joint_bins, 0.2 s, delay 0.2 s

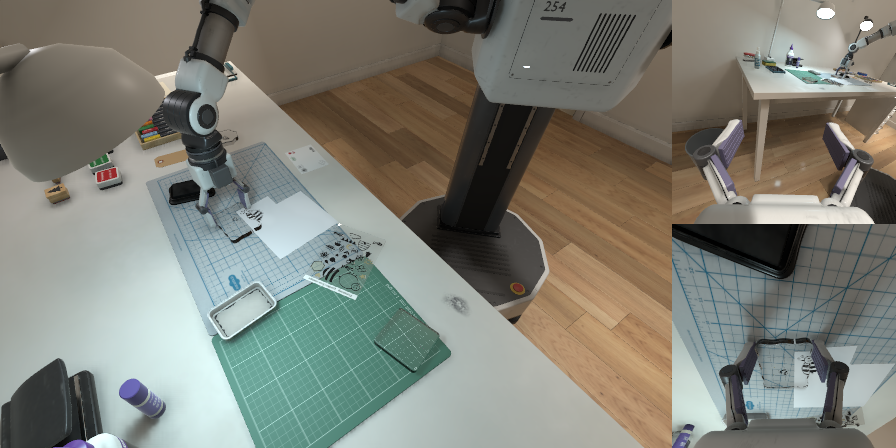R joints 135 62 80 -47 -47 -69, 477 -635 15, 7 8 -99, -80 60 0, 69. L joints 100 36 62 72 -91 44, 636 367 89, 34 -94 -7, -93 -34 14, 96. Torso joints 554. Camera 934 -298 532, -66 -15 -73, -21 98 -1

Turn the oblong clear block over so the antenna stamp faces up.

128 128 129 127 128 128 223 128 128 128 128 128 128 255 128
